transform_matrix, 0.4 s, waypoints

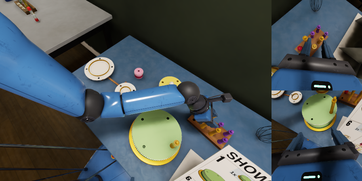R 228 -91 190, 42 57 -71, 81 -59 0, 94. L 581 -31 136, 50 -49 -71, -69 -72 1, 37. Base. Camera 224 -34 669, 23 46 -86, 88 -48 -2
right matrix: 0.421 0.806 0.417 0.228 0.570 -0.592 0.570 -0.091 0.706 -0.002 -0.708 0.190; gripper: 0.094
left matrix: 0.518 -0.691 0.504 0.581 -0.490 -0.722 -0.488 -0.031 0.701 0.006 -0.713 0.136; gripper: 0.037
base: 0.000 0.000 0.000

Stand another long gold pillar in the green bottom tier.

right matrix: 0.420 0.806 0.417 0.227 0.570 -0.592 0.570 -0.090 0.706 -0.002 -0.708 0.190
left matrix: 0.518 -0.685 0.512 0.585 -0.486 -0.729 -0.483 -0.031 0.704 0.001 -0.710 0.132
